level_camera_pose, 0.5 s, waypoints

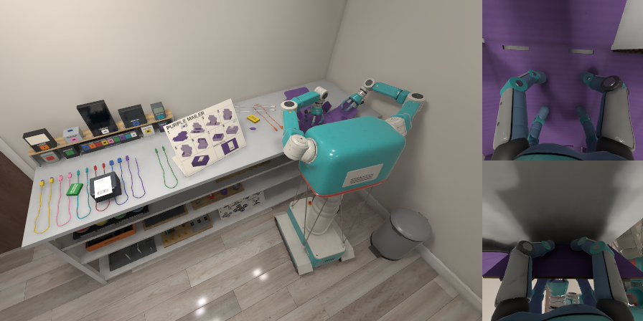R 727 920 1349, -59 77 -24, -23 -45 -86, 37, tips 0 -25 123, 26 0 123, 0 25 123, -25 0 123. L 493 958 1271, 1 100 0, -95 1 33, 70, tips 0 42 123, 41 0 123, 0 -42 123, -40 0 123. Base. Camera 973, 0 73 69, 100 0 0
R682730587441577476477455414037t500500500i500500500m500500500r500500500 L623739568501600500405501533070t500500500i500500500m500500500r500500500 B500500500

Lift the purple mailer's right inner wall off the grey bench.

R672720585458589483469468411037t500501500i498500500m500499500 L623743568500600500405501533071i507500501r497500501
